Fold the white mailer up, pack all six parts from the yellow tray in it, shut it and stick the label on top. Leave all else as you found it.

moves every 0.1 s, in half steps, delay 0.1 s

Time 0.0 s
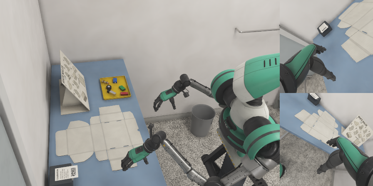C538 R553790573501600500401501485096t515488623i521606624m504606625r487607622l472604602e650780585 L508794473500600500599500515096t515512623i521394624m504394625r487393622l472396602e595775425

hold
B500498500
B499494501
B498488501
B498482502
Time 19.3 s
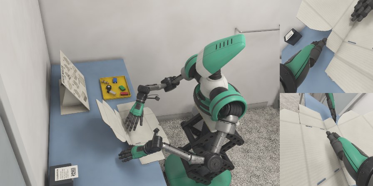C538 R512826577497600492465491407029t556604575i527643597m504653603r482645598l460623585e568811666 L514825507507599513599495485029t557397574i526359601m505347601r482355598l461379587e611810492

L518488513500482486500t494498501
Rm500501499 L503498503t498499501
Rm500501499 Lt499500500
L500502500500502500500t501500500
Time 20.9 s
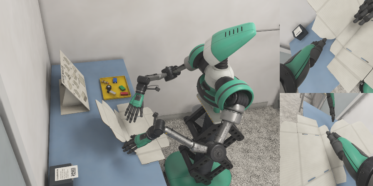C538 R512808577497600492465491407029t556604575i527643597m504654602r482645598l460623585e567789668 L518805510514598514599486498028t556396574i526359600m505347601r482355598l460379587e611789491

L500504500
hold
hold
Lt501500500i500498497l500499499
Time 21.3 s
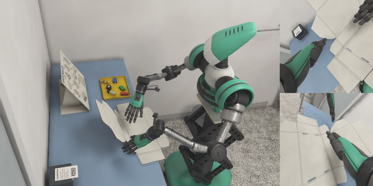C538 R512808577497600492465491407029t556604575i527643597m504654602r482645598l460623585e567788668 L518806510514598514599486498028t556396574i526359600m505347601r482355598l460379587e612789491

Lt514512507i499504504m499503504r500501501
Lt522539524i497516514m499516514r501506506l501500501
Lt509568541i496527519m499526518r503519515l505507508
Lt471588543i496527516m500537518r504523517l508510510
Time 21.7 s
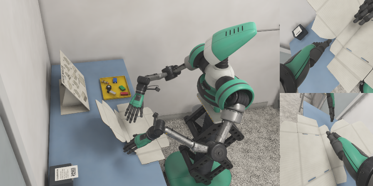C538 R512808577497600492465491407029t556604575i527643597m504654602r482645598l460623585e567788668 L518805510514598514599486498040t574418589i524371611m504356611r483359602l461379588e612789491

Lt441581527i498518509m500528511r503522514l510515513
Lt448551509m500519505r502517508
Lt471525498m500509502r501515506l503506504
Lt489509497m500504500l501502502
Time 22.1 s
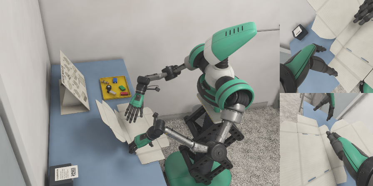C538 R512808577497600492465491407029t556604575i527643597m504654602r482645598l460623585e567788668 L518805510514598514599486498096t521506625i521395624m504391625r487386619l471394601e612789491

Rt501500500i500500501
Rt514489506i498494507m500496504r500499501 Ll501501501
Rt523463523i496482517m500486512r501492508l501498503
Rt510433541i495474521m500471519r502487512l504494507
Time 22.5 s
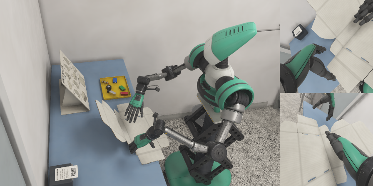C538 R512808577497600492465491407032t563599577i526640601m504651604r483644598l460623585e567788668 L518805510514598514599486498096t515512623i521395624m504393625r487393622l471395602e612789491

Rt472412544i496475517m500467517r504475518l508488512
Rt440418528m500473511r504470516l509487512
Rt447447509i499489505m500484505
Rt470477499i500492504m500489502r501488505
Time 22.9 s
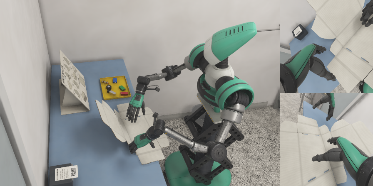C538 R512808577497600492466491407095t534503626i521612621m504615624r487614619l469611598e567788668 L518805510514598514599486498096t515512623i521395624m504393625r487393622l472396602e612789491

Rt491491497i500495502l502495503
Rt497496499i500497501
Rt498498499r500499500l502497502
Rl501498502
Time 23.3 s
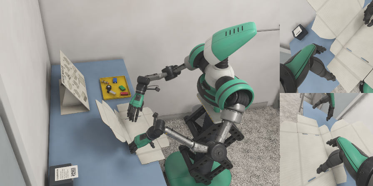C538 R512808577497600492465491407096t516488623i521603625m504607625r487607622l471605601e567788668 L518805510514598514599486498096t515512623i521395624m504393625r487393622l472396602e612789491

hold
Rl500501500
hold
Rl500501499
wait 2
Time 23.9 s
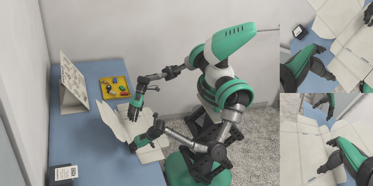C538 R512808577497600492465491407096t515488623i521602625m504607625r487607622l472604602e567788668 L518805510514598514599486498096t515512623i521395624m504393625r487393622l472396602e612789491

hold
hold
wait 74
R493494544506500494500t500506501i500498500m500498500r500498500l500499501 L518494541500518508500t500494501i500502500m500502500r500502500l500501501
R485490586513500487500t500512502i500493501m500492500r500493500l500495503 L536488583497536517500t500487502i500507501m500508500r500507500l500505503
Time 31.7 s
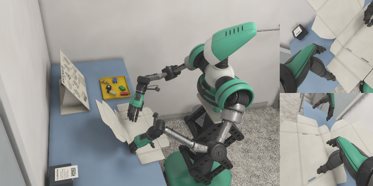C538 R512808577497600492466492406096t515488623i521604625m504607625r487607622l472604602e567788668 L518805510514598514599487497096t515512623i521395624m504393625r487393622l472396602e612789491

R482486609516500484500t500516501i500489500m500488500r500488500l500491505 L545486607496544521500t500483501i500512500m500513500r500511500l501508504
R480490608514504483500t500514500m500488500r500488500 L541486606496544521500t500486500i500508499m500512500r500511500l501508504
R468504595514526483500t500510500i500496498m500488500r500488500l501494503 L523492599497552517500t500489500i500505498m500512500r500511500l501509504
R454518581516548482500i500494499m500489500r500490500l501491503 L502496592494560511500t500493500i500506499m500512500r500511500l500509503
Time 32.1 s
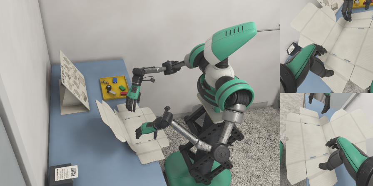C538 R507807602509600503459507409070t515507624i521591625m504592625r487592622l472595607e567781678 L526802534501600507592501461069t515493624i521409625m504408625r487407622l473406607e617793493

R442528572517562483500i500495500m500495500r500495500l500495502 L478502588493568507500t500494500i500511500m500511500r500511500l500511502
R438532568517568483500i500495500m500496500r500497500l500496501 L465510581492570503500t501487499i500506500m500501500r500505500l500504501
R434534555518570484500t500504500i500500501m500501500l500497500 L463538562493560501500t500498500m500501500l500501500
R431536536520566486500t500509500i500498501m500499500 L470568541497546500500t500499500i500502500m500501500r500503500l500502500
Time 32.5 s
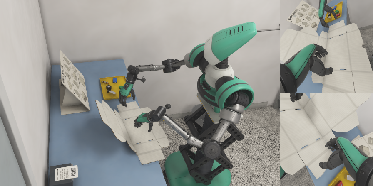C538 R496812614523597507428522434062t515509625i521586625m504585625r487586622l472589609e566780679 L521804549500600501568501427052t515483624i521417625m504416625r487416622l473414610e607791497

R432538503523556491500t500501500i500499500l500499500 L479590524500534500500t500489499i500510500m500507500r500503500
R439542479521542496500t500504500i500495499m500497500 L484592513501526501500t500502500i500502500m500502500r500502500l500500499
R463544477514524500500t500495500i500499499m500499500 L492576506501514501500i500500501m500501500r500501500l500501500
R491542492 L496554501i500497500
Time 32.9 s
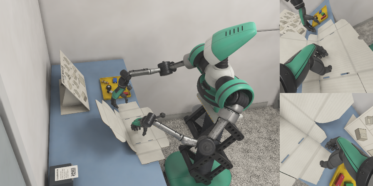C538 R483822615533594511412535469055t515514625i521583625m504584625r487586622l472587609e558778665 L517823553501600500549500413048t515483624i521420626m504420625r487419622l473416609e602792503

R518528504501504501500 L501528501500504500500l500501500
R531510511499506501500 L504510501499506501500
R533502513500508500500 L506510500500508500500
R531502511500510500500 L506510500500510500500t500502500
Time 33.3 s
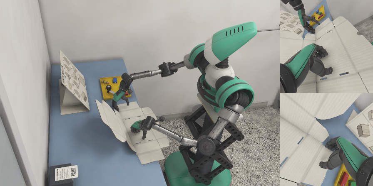C538 R487825616532594510410534472060t515510625i521584625m504585625r487586622l472587609e560780667 L517826554500600500546501411051t515486624i521420625m504420625r487419622l473417609e602792503

R530504510500510500500 L504510499499510499500
R524502510499510499500 L504510499499510499500t500501501
R499494501492506494500 L504512499
R473488493484502493500 L503516497m500499501
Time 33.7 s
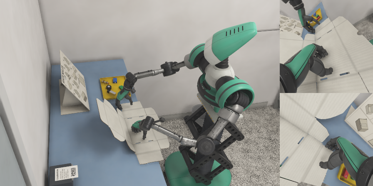C538 R492824618532594507408533478060t515510625i521584625m504586625r487585622l472587609e565782673 L517826554500600500539500408052t515487624i521420625m504420625r487419622l473417609e602791503

R473486490487500496500
R487494496 Li500499501
L503516497501500499500
Li500498500
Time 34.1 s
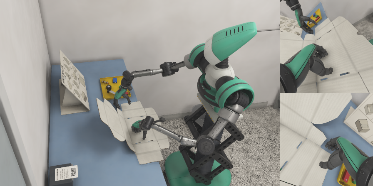C538 R489823617535594500409534476060t515510625i521584625m504585625r487585622l472587609e563782670 L517826554499600500539500408051t515487625i521420626m504420625r487419622l473417609e601791503

R499500499 Lm500498500
hold
hold
R496502499
hold
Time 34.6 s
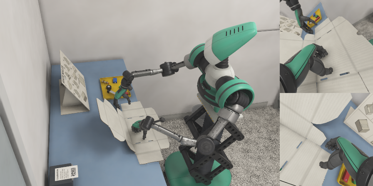C538 R489823617535594500409534476060t515510625i521584625m504585625r487585622l472587609e563782670 L518826554500600500539500408052t515486625i521419625m504420625r487419622l473417609e601791503

hold
R499500499 Lt499501500
Li501500500
R490504493493498499500
R475512486484496496500
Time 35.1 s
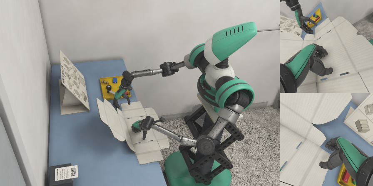C538 R488823617535594500409534476060t515510625i521584625m504585625r487585622l472587609e562782670 L518826554500600500539500408052t515487624i521419625m504420625r487419622l473417609e601791503

R477514475484496496500 Lt500501500i500501500m499498501
R503512463
R532500465496498504500
R552484482497498508500
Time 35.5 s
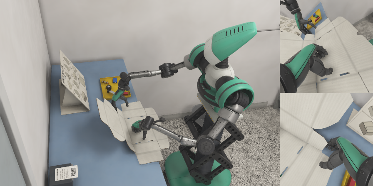C538 R486825612537593493410533471059t515510625i521584625m504584625r487585621l472587609e561782666 L518826554500600500539500408052t515487624i521419625m504420625r487419622l473417609e602791503

R557472494496498516500 Lm500498501
R558470490494494523500 L500516497
R555474479492492528500
R549480465492490531500 Lm500497501
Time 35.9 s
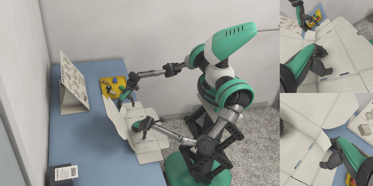C538 R497820609526596491408522468060t515510625i521584625m504584625r487585622l472587609e570786675 L518826554500600500539500408052t515487624i521420625m504420625r487419622l473417609e602791503

R539488452492490534500
R527496442492490537500
R515506439493494533500i501500501 Li499500501
R503514438496496524500
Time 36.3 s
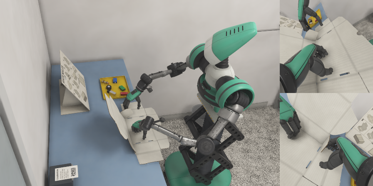C538 R504817600502599485408497462060t515510625i521584625m504584625r487585622l472587609e579789680 L518826554500600500539501408052t515487624i521420625m504420625r487419622l473417609e601791503

R491520443497500517500
R484524453499500513500i501500500 Lm500497501
R482530465500500511500 Lt500500501
R477532472500500511500e496510476
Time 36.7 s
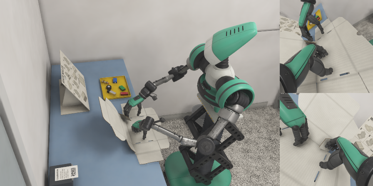C538 R504820588488598483410483461060t515510625i521584626m504584625r487585622l472587609e580794674 L518826554499600501539501408053t515487624i521420626m504420626r487419622l473417609e602791503

R493522490499500504500 Li499500500
R523500520497500492500i500501499
R543490548497500486500 Li500500499
R544496561499500487500i499501499
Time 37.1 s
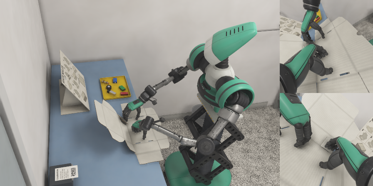C538 R503824587486597482410480461060t515510625i522584626m504584625r487585622l472587609e581795673 L518826554500600501539501408052t515487625i521420626m504419626r487419622l473417609e601791503

R534506568500498492500i499501500
R521510575
R503492565i500500501 L506494497t500500499
R485458541 L513452499
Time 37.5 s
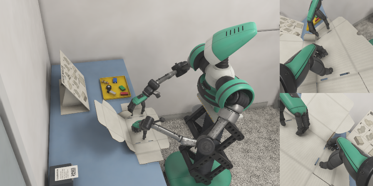C538 R511824601492598481409485461060t515510625i521585625m504584625r487585622l472587609e588790687 L518826554500600500539500408052t515487625i521420625m504419626r487419622l473417609e601791503

R477430514501494499500i500498500m500499500r500499500l500499500 L518422487500486497500t500502499i500498500m500498499r500498500l500498500
R480418494506482497500 L527426459499464493500t500502500m500500499
R493428487510464496500i500501500m499500500r500497500l500497500 L535446439499448490500t500503500i500497500m500499499r500497500l500497500
R507450487514440494500t500507500i500498500m500498500 L535454431500442489500e548502463
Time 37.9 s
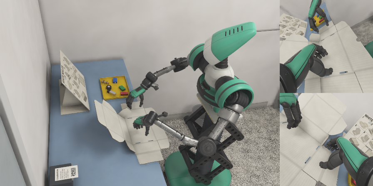C538 R507812605494598482412486455059t515510625i521584625m504584625r487585622l473586609e583784691 L521814551502600500549499413055t515488624i521419625m504417625r487418622l472416609e604790499

R516470482516424496500t500502500l500498500 L528462429500440486500t500502500i500498500r500498500l500498500
R515480467516418499500t500505500i500497500r500498500l500499500 L520474426500438483500m500499500
R514490443514418503500t501517497i500490499m500494499l500499500 L507494419500434480500i500499500
R511498418511418506500t500503500i500498500m500499500 L494516412501432476500
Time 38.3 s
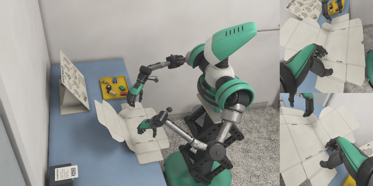C538 R510804601502600492443495418054t515513625i521582625m504582625r487582622l473584609e573777689 L528806536511599503581493441059t515490624i521416625m504416625r487416622l472413609e613790492

R507522414508426506500t500496500i500501500 L486532407503430475500
R501558431504440504500t499490501m500502500 L484536405504428473500
R496586453503456503500 L489528426501444479500
R494596472500470503500 L494512463500472489500
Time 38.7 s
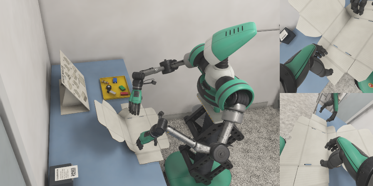C538 R512809586501600500492500400050t515515624i521580625m504581625r487581622l473583609e562779673 L527811518524596515597478487060t515491624i521416625m504416625r487415622l472413609e616789489

R494586483499480501500
R499570493
R499544499
R501520501
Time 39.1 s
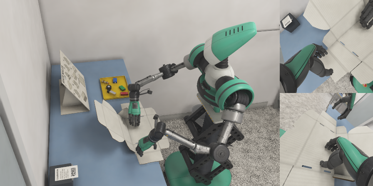C538 R511827581501600500508500400052t515513624i521580625m504581625r487581622l473583609e562784666 L526813513527595518596473499060t515491624i521416625m504416625r487415622l472413609e615789489

hold
Rt500502500
hold
hold
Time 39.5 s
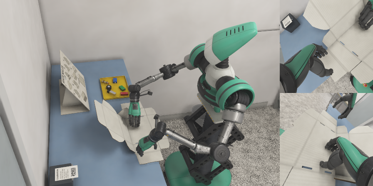C538 R511827581500600500508500400054t515512624i521580625m504581625r487581622l473583609e562784665 L527812513527595518596473499060t515491624i521416625m504416625r487415622l472413609e615789489

hold
L496500499
Rt500503501
Ri501500501
hold
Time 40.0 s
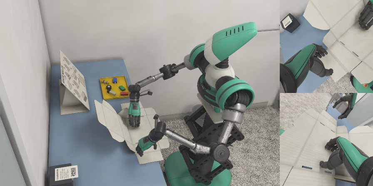C538 R511827581500600500508500400053t515512624i521580625m504581625r487581622l473583609e562784665 L526812513527595518596473499060t515491624i521416625m504416625r487415622l472413609e615789489

Rt500503500
Ri501500500 L492504500500498500500
Rt499504500 L459524493500488494500
L425542487500476492500
L412548489501472490500
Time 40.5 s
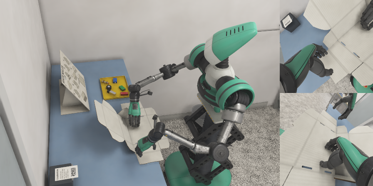C538 R511827581499600500508500400053t515513625i521580626m504581625r487581622l473583609e562784665 L523814513527594519596472502060t515491624i521416625m504416625r487415622l472413609e612789491

L424546500501476493500
L458530526500484497500
L493512550
Rt499505500 L524490549499498507500
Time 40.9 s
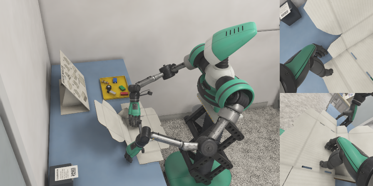C538 R511827581500600500508500400053t515512625i522580626m504581625r487581622l473583609e562784665 L509823513529592525593466517060t515491624i521416625m504415625r487415622l472413609e601787498

L543476537496502513500
L548470531494504520500
L544472541494508525500
Rt499505499i500500499 L533476549494510531500
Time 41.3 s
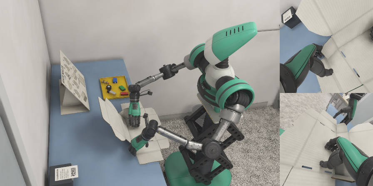C538 R511827581500600500508500400053t515513625i521580626m504581625r487581622l473583609e562784665 L516819522521595522595475518060t515491624i521415625m504415625r487415622l472413609e609792497

L520482557493510535500
Ri499500500 L504492564492510537500
L490502564492508534500
Ri500499501m500499501 L479512558493506527500i501500501
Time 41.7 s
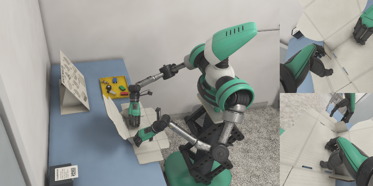C538 R511827581500600500508500400053t515513624i521581625m504581625r487581622l473583609e562784665 L520815533498599516599500512060t515491624i521416625m504415625r487415622l472413609e619796497

Rt500506500 L470518550494502520500
L466526540494500514500
Ri500499500 L468528530494498511500
L469532520494498508500
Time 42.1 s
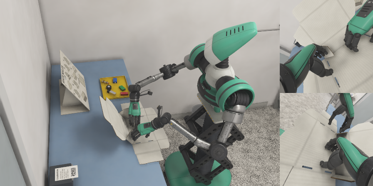C538 R511827581500600499508499400053t515513624i521581625m504580625r487581622l473583609e562784666 L515818543483598511598517509060t515491624i521416626m504415625r487415622l472413609e619800502

L476532513496500507500
L508512500501500499500i500499499
Rt500507501 L548492486507502490500
L565488472508502489500
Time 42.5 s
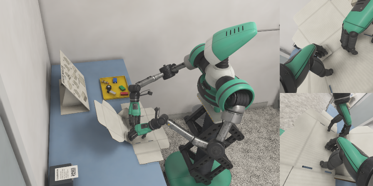C538 R511827581500600499508499400053t515513624i521581625m504580625r487581622l473583609e562784666 L511823546479597508597520509060t515491624i521416626m504415625r487415622l472413609e619801506

L565500463506500492500
L556510452503500494500
L549512448501500499500t500503500i500498500m500498500r500497500l500498500
L542500460494494508500t500504500i500496500m500496500r500496500l500497500
